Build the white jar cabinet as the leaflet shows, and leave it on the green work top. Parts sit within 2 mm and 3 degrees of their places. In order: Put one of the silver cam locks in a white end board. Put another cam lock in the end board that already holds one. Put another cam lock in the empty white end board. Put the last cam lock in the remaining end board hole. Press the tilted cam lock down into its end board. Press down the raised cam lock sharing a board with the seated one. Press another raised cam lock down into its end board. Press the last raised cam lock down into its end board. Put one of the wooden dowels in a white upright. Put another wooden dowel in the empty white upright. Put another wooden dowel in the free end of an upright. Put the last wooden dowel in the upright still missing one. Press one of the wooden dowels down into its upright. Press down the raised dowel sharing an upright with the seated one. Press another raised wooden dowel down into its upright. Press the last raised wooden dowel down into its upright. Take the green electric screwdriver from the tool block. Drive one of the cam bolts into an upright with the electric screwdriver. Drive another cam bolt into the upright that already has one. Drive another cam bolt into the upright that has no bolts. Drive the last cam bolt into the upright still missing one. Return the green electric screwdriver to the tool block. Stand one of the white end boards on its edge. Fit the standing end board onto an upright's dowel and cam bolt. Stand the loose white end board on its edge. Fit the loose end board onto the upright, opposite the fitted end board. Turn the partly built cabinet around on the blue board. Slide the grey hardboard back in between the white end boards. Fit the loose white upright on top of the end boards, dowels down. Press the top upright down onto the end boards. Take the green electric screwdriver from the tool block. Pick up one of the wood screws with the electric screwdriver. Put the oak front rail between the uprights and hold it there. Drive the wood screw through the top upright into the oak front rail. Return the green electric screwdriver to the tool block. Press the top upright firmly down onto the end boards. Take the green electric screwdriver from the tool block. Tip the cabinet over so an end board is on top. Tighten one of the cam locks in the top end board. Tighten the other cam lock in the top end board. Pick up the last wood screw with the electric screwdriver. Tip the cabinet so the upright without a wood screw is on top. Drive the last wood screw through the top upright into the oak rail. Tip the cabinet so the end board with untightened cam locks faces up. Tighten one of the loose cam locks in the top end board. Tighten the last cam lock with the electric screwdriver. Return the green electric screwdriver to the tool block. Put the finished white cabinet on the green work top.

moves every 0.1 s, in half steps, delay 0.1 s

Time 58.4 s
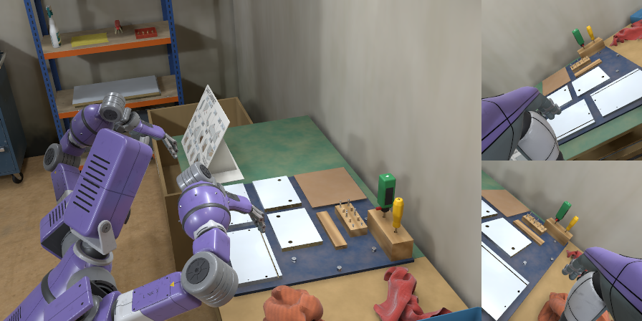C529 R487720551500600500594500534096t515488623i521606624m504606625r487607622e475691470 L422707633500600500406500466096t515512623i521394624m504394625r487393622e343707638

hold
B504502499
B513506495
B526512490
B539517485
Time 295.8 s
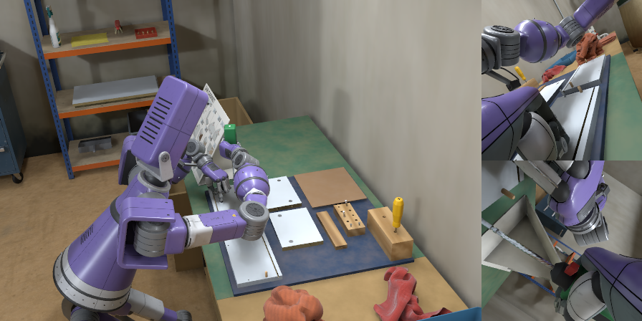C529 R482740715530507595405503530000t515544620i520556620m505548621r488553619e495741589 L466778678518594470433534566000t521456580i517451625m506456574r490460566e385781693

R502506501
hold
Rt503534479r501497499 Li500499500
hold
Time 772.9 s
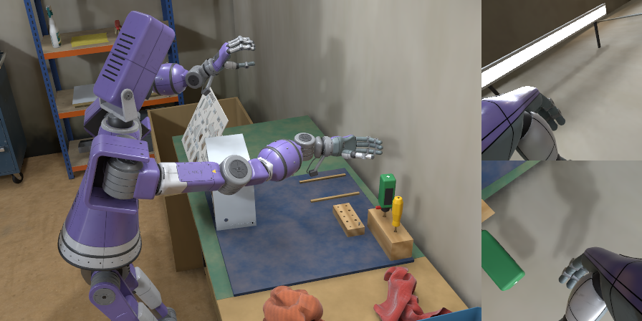C529 R594711629586496450550522584064t515507625i521587626m504586626r488587621e484698587 L501651705600505503494593536054t515488624i521419625m504419625r487418622e380680725

Re509478492
Re509476492
hold
Re507480498
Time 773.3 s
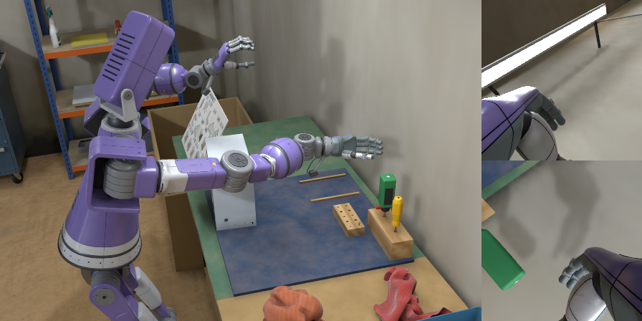C529 R594711629586496450550522584064t515507625i521587626m504586626r488587621e485694585 L501651705600505503494593536054t515488624i521419625m504419625r487418622e380680725

hold
Re506476500
Re504476501
Re503474503
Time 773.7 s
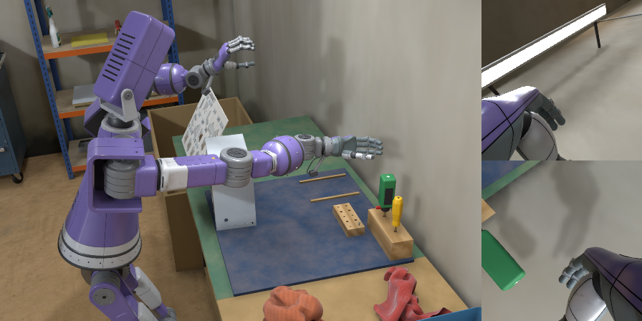C529 R594711629586496450550522584064t515507625i521587626m504586626r488587621e486691585 L501651705600505503494593536054t515488624i521419625m504419625r487418622e380680725

hold
Re500484506
hold
hold
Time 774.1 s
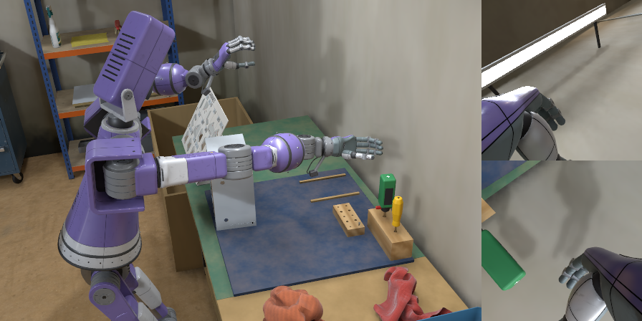C529 R594711629586496450550522584064t515507625i521587626m504586626r488587621e487687585 L501651705600505503494593536054t515488624i521419625m504419625r487418622e380680725

hold
hold
R480494502505500507500t500503500i500497500m500496500r500497500 L499510492499498510500t500497500i500503500m500503500r500503500
R459486505510502513500t500505500i500495500m500495500r500495500e523472444 L496520483499498520500t500495500i500505500m500505500r500505500
R445482506514502517500m500495500 L494524476501498524500r500505500
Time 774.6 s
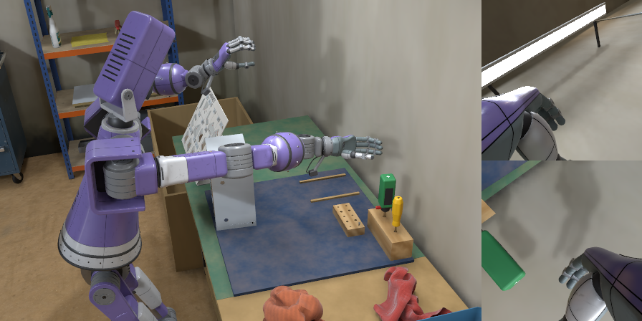C529 R594711629586497450550522584064t515507625i521586626m504586626r488587621e488685583 L501651705600506503493593536054t515488624i521419625m504419625r487418622e379680725

R438488505515502520500t500504500i500495500m500495500r500495500 L494526476501498527500t500496500i500505500m500504500r500505500
R437494507515502520500t500504500i500495500m500494500r500495500 L494528476501500527500t500496500i500504500m500504500r500505500
R438496508515504520500i500495500m500494500r500495500 L495528475501500527500t500496500i500504500m500504500r500505500
R442496506516504518500t500504500i500495500m500494500r500495500 L495526478499498526500t500496500i500504500m500504500r500505500
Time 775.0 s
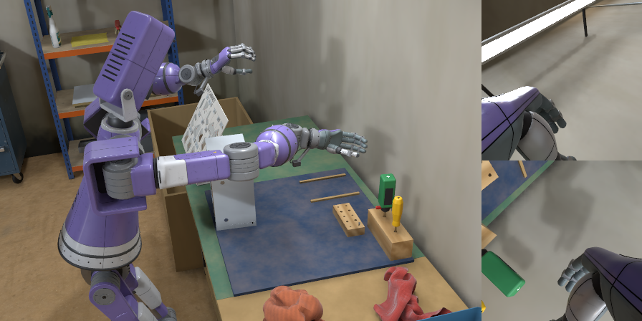C529 R580709631585515449548520586051t515513625i521580626m504579626r488580622e492679572 L500658699596526505474590536042t515482624i521425625m504425625r487425622e377680725

R442496506516504518500t500504500i500495500m500494500r500495500 L498526477499498526500t500496500i500504500m500504500r500505500
R441496505515502520500t500504500i500494500m500494500r500495500 L496526476501500527500t500496500i500504500m500504500r500505500
R437496507516502521500t500504500i500494500m500494500r500495500e504484477 L496528476500500528500t500496500i500504500m500504500r500505500
R431496507518504523500t500505500i500494500m500494500r500495500e502484478 L495532475500498531500t500496500i500504500m500504500r500505500
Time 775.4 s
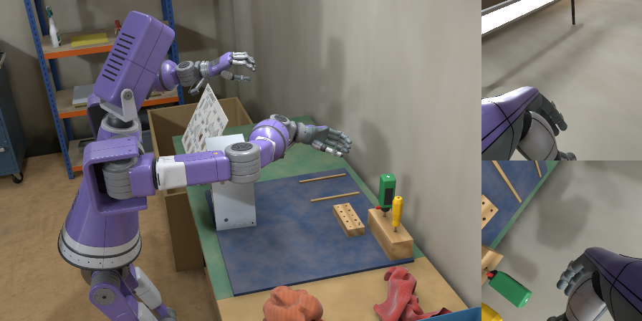C529 R569709632581529450547517586041t515517625i521574626m504572626r488575622e493677566 L499663695591541506460585535034t515478624i521429625m504429625r487431622e376675724

R420496508519504527500t500505500i500494500m500494500r500495500e502488478 L496536471500498534500t500496500i500504500m500504500r500505500e514478502
R414496509521504528500t500505500i500494500m500494500r500495500 L496540465500498537500t500496500i500504500m500504500r500505500
R413494508522504529500t500505500i500494500m500494500r500495500 L496542465501498540500t500496500i500504500m500504500r500505500
R411496509522504529500t500506500i500494500m500494500r500495500 L496542465499498541500t500496500i500504500m500504500r500505500
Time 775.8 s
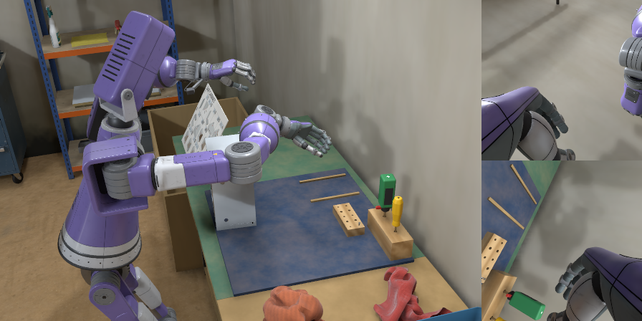C529 R551708634572552455546513588027t515523625i521566626m504564626r488568622e494675561 L497672689577563507439571535023t515473624i521435625m504435625r487438622e379671725

R411496509524504531500t500506500i500494500m500494500r500495500 L496542465499498541500t500496500i500504500m500504500r500505500
R411498509523504532500t500506500i500494500m500494500r500495500e500502487 L496542465501498540500t500496500i500504500m500504500r500505500
R413496508521506531500t500506500i500494500m500494500r500495500 L496542465501498540500t500495500i500504500m500504500r500505500
R413496508522506529500t500506500i500494500m500494500r500495500 L497542466501498540500t500495500i500504500m500504500r500505500
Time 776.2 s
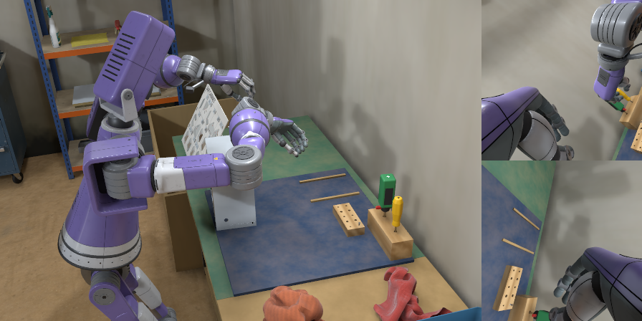C529 R532708636558573464546508589013t515530625i521559626m504557626r488562622e494676557 L495682681555583508420550534014t515469624i521440625m504440625r487444622e391676727

R413498508522504529500t500506500i500494500r500495500 L497542466501498540500t500495500i500504500m500504500
R413498508522504529500t500506499i500495499m500497499r500495500 L497542466501498540500t500495500i500504500m500505500
R415498507522504529500t500506499r500495500 L497544466501496540500t500495500i500504500m500505500
R413500508524504531500t499505500r500495500e500518494 L497546466501496540500t499495500i500505500m500505500
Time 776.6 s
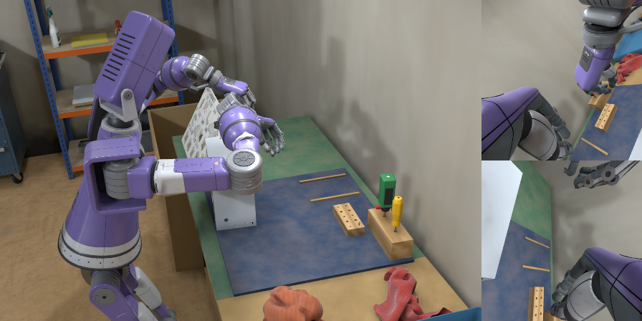C529 R513708638540588475547503588000t516537625i521552626m504551626r488556622e494678556 L494691674530595508409525533003t516463624i521444625m504445625r487449622e408682726

R413498508524504531500 L499544467501498540500i500502500m500501500
R415500507521504531500t500504500 L499544467499498538500t501484494i500509497m501504498
R415504507520502530500t502516494i499490497m501496498 L498548465500498537500t504467483i499520491m501510495e559502476
R418516507519502527500t504532483i498480491m501491495 L497556466500498537500t507456470i498527484m501514492e551502477
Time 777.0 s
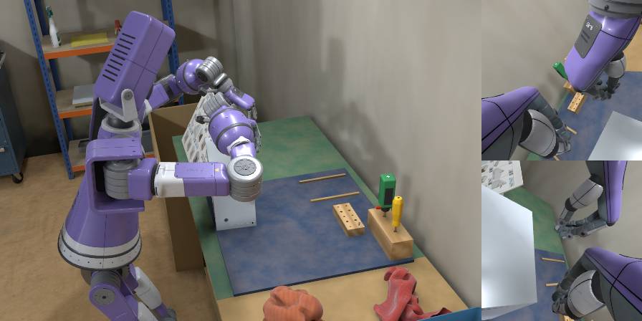C529 R493708640519598490550499587000t515540625i521552625m504550625r488551622e494683555 L492701667501600508405498531000t515458624i521448625m504449625r487449622e424685721

R435532506516502521500t504531483 L498562472501498530500t506465479i498523488m501511495
R455546504511502515500t503518492i498487494m500495498 L498566477499498523500t505475485i499518491m500508496
R472550502508502509500t502511495i499490496m500497499 L499562486500498516500t503484491i499513494m499505497
R483544501t501502498i501495498m500499500 L498550490501500508500t500492495i500508497m497503499
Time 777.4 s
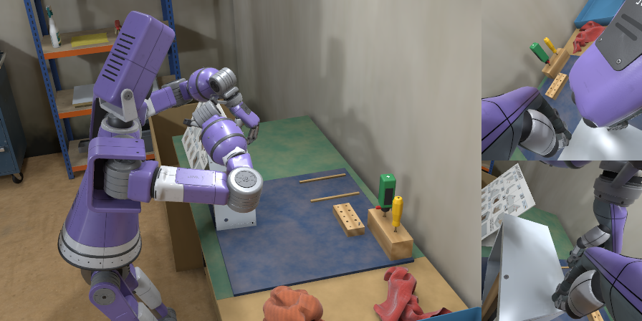C529 R479714642504600502551496586000t514546623i520551626m504549624r488551622e492692554 L491713661479597508407477530000t515452622i522447626m507450625r487449622e432687717

R494524500t501497500i502498500m500501501 L500526494500500503500t500501499i500503499m499500500
Rt501499499m500501500 L500508497t500504500i499500500m499498501
R500500500 Li499500500
Ri500498499
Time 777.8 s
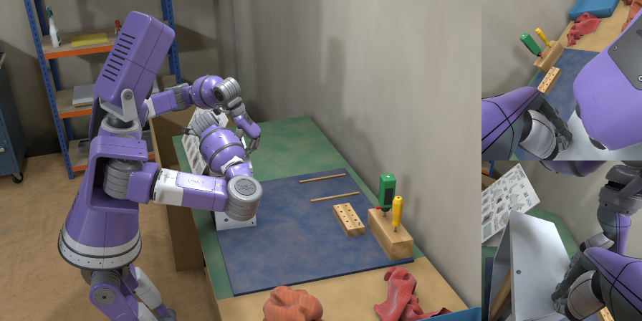C529 R477720642502600504552496585000t514542623i522552626m503549625r488551622e491696553 L490720660475596509408473529000t514455622i523448626m503450625r487449622e433690716

Li500501500
hold
Rm501499500 L500498500t502487495i499508497m501504498
Lt504470484i498519491m502510495
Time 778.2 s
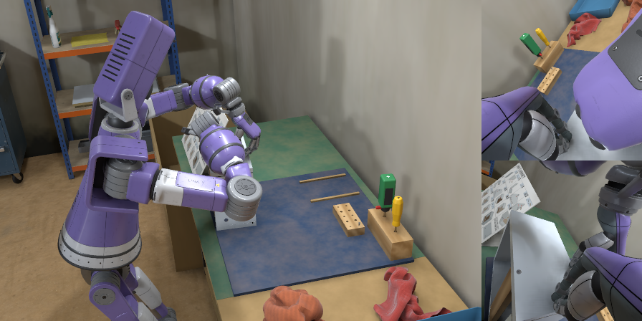C529 R477720642502600503552496585000t514542623i522551626m503550625r488551622e491696553 L490720660475596509408473529000t514457622i522448626m503449625r487449622e433690716

Rt500502500 Lt505469482i498519490m502510494
Lt504479489i499514493m501507496
Lt503488494i503510496m500505498
Lt502497498i502504499m500503499
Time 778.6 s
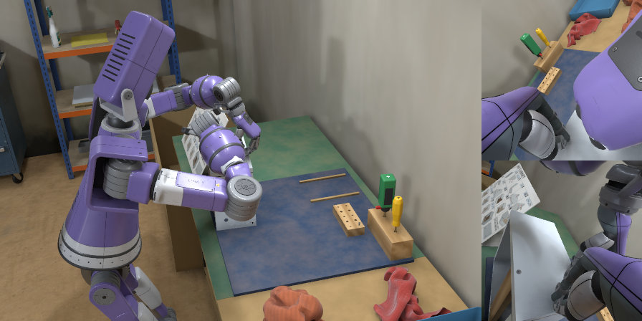C529 R477720642502600503552496585000t514542623i522551626m504549625r488551622e491696553 L490720660475596509408473529000t513452620i520449625m504449625r487449622e433690716

R502504504i499498499 L500506497t500507501i498495502m500500501
R502512510 L501512493i499496502
R501518508 L501518493t500505501
R502518504 L501520496
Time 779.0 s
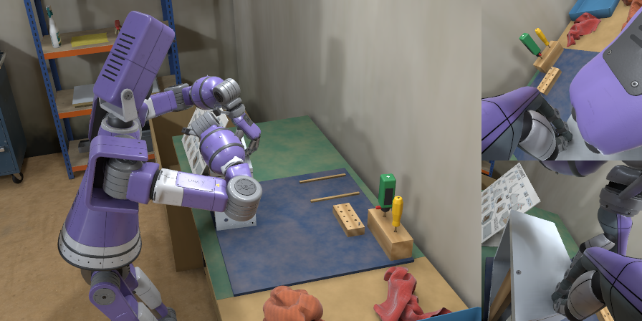C529 R477721643502600504552496585000t514542623i522551625m504550625r488551622e491697553 L490721659475596508408473529000t514455620i523448626m503449626r487449622e433690716

R502520501 L498522499t501490496i499507497m500504498
R500522500t501505499i499496499 L497528500t501486494i499506497m501505497
R500530500t503524489i498485493m500494496 L496534502t501494498i500499500m501502499
R502538501t507540476i497474486m501488493 L495538503t501502501i501494503m500498501
